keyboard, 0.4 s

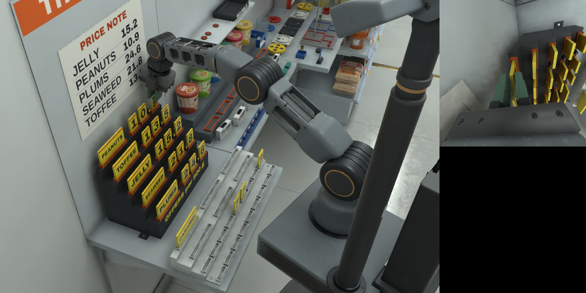R -210 814 1184, -23 97 11, 89 26 -38, 13. Base. Camera 1897, 0 66 75, 100 0 0

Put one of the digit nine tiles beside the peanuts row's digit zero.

> a5 r12 w3 i3 j6 z7
